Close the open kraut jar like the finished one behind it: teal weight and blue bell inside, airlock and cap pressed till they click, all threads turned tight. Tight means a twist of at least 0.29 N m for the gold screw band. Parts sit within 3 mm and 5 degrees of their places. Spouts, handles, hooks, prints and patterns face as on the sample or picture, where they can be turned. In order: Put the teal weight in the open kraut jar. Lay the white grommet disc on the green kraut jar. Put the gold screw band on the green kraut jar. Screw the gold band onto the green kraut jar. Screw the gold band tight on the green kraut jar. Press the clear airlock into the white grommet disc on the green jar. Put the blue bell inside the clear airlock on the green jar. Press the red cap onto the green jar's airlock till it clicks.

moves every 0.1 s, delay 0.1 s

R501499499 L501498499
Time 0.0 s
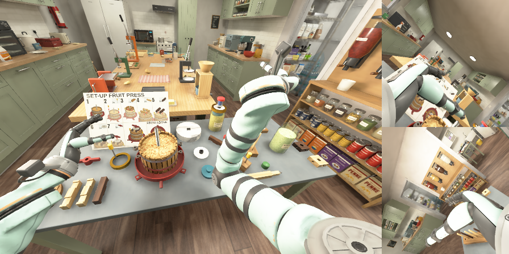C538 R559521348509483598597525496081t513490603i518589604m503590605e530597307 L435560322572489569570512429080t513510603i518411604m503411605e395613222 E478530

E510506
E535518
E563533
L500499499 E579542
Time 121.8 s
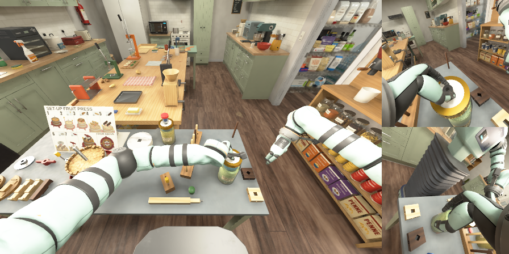C543 R579618323500600501417500444015t513520604i513558605m505537562e618571269 L542619330552585495492500400009t513476604i513447605m505462552e442587302 E500542

Lt501491498i502509498
Lt501492498i501508498
hold
hold
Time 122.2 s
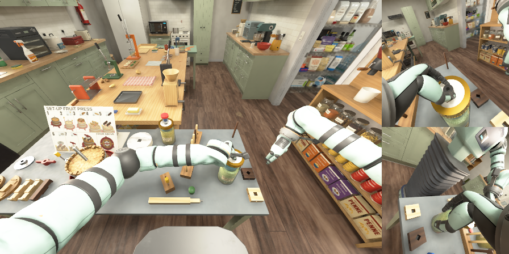C543 R579617323500600500417500444015t513520604i513558605m505537562e618571269 L543620330552585496492500400010t513476604i513446606m505462552e443587301 E500542

hold
hold
R498498498
hold
hold
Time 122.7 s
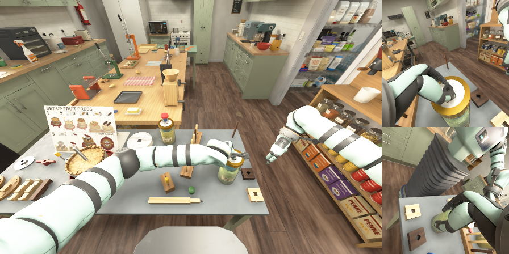C543 R579617322500600500418500443015t513520604i513558605m505537562e618570269 L543620330552585496492500400010t513476604i513446606m505462552e443587301 E500542

hold
L500503498502500501500
L501508498503500502500
L500508498502500502500
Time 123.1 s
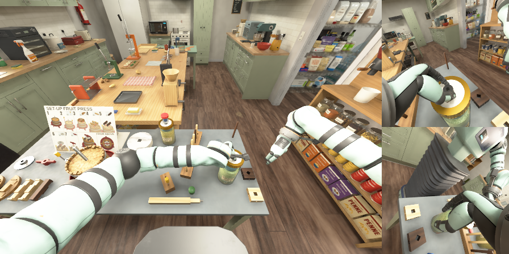C543 R579617322500600500418501443015t513520604i513558605m505537562e618570269 L543621330552586497492502400010t513476604i513446606m505462552e443587301 E500542

L499507498
L499506499
L499506499
L499506499
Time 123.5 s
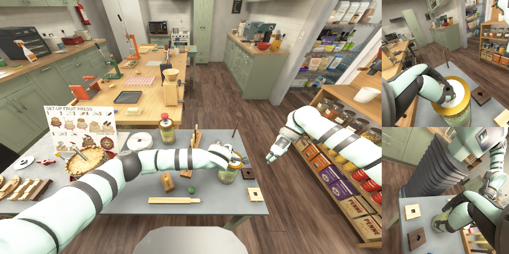C543 R579617322500600500418500443015t513520604i513558605m505537562e618570269 L543625330550586498492503400010t513476604i513446606m505462552e444589300 E500542

L499505499
L499503499
hold
hold
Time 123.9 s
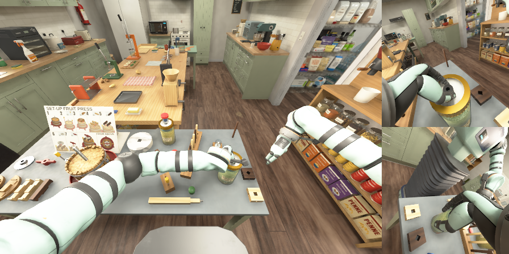C543 R579617322500600500418500443015t513520604i513558605m505537562e618570269 L543627330550586498492503400010t513476604i513446606m505462552e444590299 E500542

Ri500501500
Rt500494501i499509500m500501504
Rt500477501i500526498m499510521
Rt498462494i502539491m497539534
Rt498458486i504540486m497565526
Rt500468484i503529486m499564509
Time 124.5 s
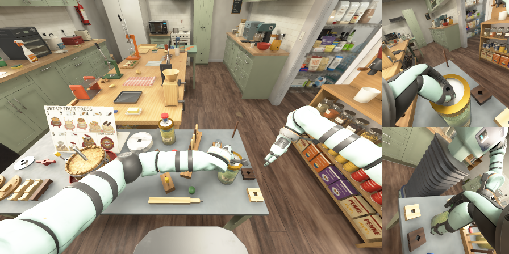C543 R579617322500600500418500443066t512494604i514588602m504555591e618571269 L543627330550586498492503400010t513476604i513446606m505462552e444590299 E500542

Rt502482488i503515491m500542495
Rt502493493m501518493
Rt501498497
Rt500502501i501497503m500497503 Lt501494498i501507498
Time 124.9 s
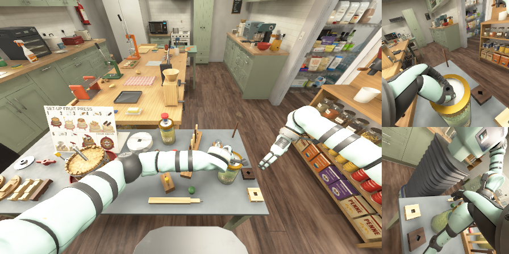C543 R579617322500600500418500443081t513469590i517609590m503609592e618571269 L543627330550586498492503400010t513476604i513446606m505462552e444590299 E500542

Rt500504504i501495504 Lt500498500i500502500
Rt500504504i500495504m500495504 Lt500501500i500499500
Rt500504503i500494504m500495504 Lt500501500i500498500
Ri500495504m500495504 Lt500502500i500498500
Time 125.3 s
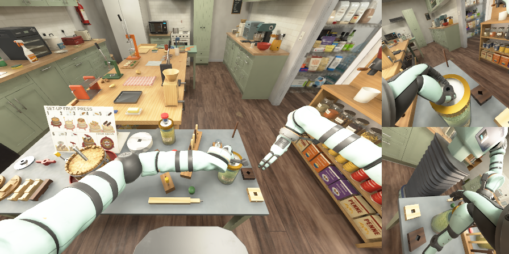C543 R579617322500600500418500443081t513473593i518605594m503606595e618570269 L543627330550586498492503400012t513478605i513445606m505462552e444590299 E500542

Rt500502501 Lt500502500i500498500
Rt500502502 Lt500505500i500494500m500500502
Rt500502502 Li500494500m500501505
Rt500503502
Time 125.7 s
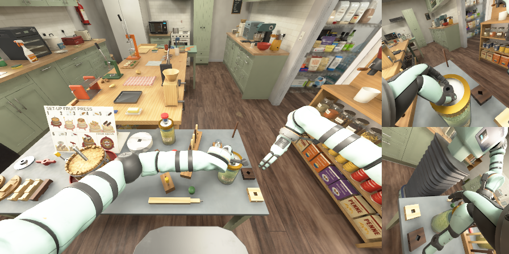C543 R579617322500600500418500443081t513476595i518601597m503601598e618571269 L543627330550586498492503400017t513481605i513441606m505462553e444590299 E500542

Rt500500499i500498501m500499501 Lm500500505
Rt500504502i500495502m500497501 Lt499501500m500500505
Rt500501501i500500499m501500500 Lm500500505
Ri500502499m500501499 L499497499
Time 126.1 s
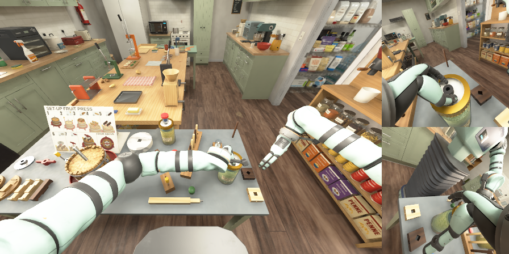C543 R579617322500600500418500443081t513478596i518598599m503600599e618570269 L543627330550586498492503400020t513483604i513438606m505463560e444590299 E500542

L499492499
L498485499
L496476499e499489507
L492470499500499500500e495486508
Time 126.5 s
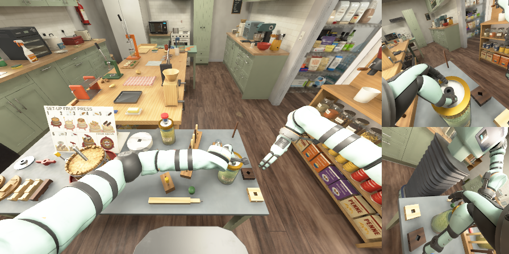C543 R579617322500600500418500443081t513478597i518601597m503601598e618570269 L543623330550586498492503400020t513484604i513438606m505463562e444588301 E500542

L478470501501497500500e484490507
R498498499 L463472504501494499500e471495505
R493498500500499500500 L454475505500493498500e464498502
R486498502500497500500 L451478505500492498500e461497499
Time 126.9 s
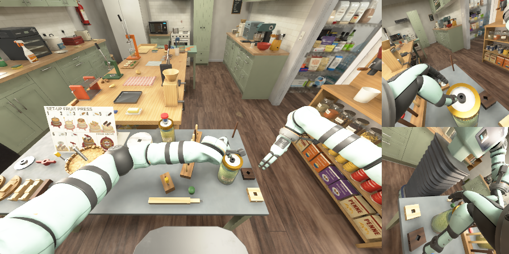C543 R578617323500600500418500443081t513478597i518601597m503601598e617571270 L532611332551586502498504400020t513484604i513438606m505463562e432585303 E500542

R479499504500495500500 L450479505500491498500e461495498
R473498506500494500500 L450479505500491498500
R466498507500493500500 L450480505500492499500
R462498508500492500500 L450480505500492499500
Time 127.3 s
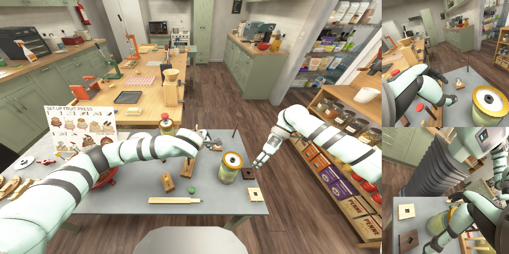C543 R569617325500600500422500437081t513478597i518601597m503601598e613573277 L510602335554584509511504401020t513484604i513438606m505463562e415583301 E500542

R462499507500493500500 L450479505500491498500
R464500507500493500500 L450479505500491498500e461485488
R469503505500495501500 L450479505500491499500
R474506503500497501500e481512512 L450479505500492499500
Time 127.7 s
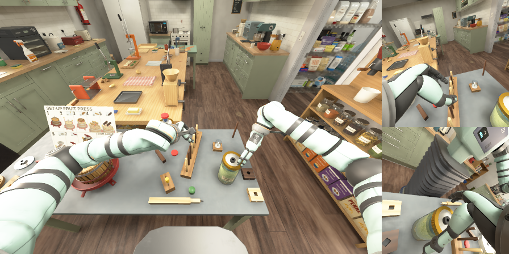C543 R553618329500600499430500429081t513478597i518601597m503601598e603576286 L489593338554582516524503403020t513484604i513438606m505463562e398577296 E500542

R479509502 L450479505500492498500
R482512502 L451479505501491498500
R489515501 L452479505501491499500
R496516499 L451479505500491499500
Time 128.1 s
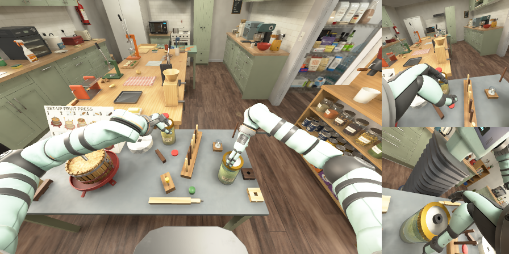C543 R545623330500600499431499427081t513478597i518601597m503601598e598581289 L468584341554581524536503407020t513484604i513438606m505463562e382569286 E500542

R499513499 L452479505500492498500
R500510499 L452479505500492498500
R500505498 L452479505500491498500
L452479505500491499500
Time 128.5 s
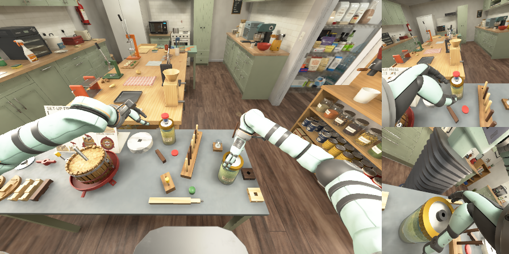C543 R544629330499600499431499428081t513478597i518601597m503601598e596584289 L446575344553579530548502412020t513484604i513438606m505463562e370559272 E500542

L452479505501491499500
L452479505501491498500
L454479505500492498500
L456480505500493499500
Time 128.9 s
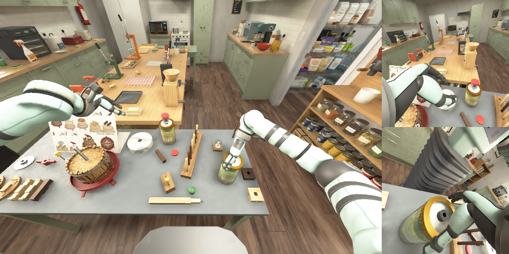C543 R544630330499600499431499428081t513478597i518601597m503601598e597584289 L425567347551577538559501419020t513484604i513438606m505463562e363549259 E500542

L462483504501495500500
L470486503501497500500
L478489502500498500500
L486492501
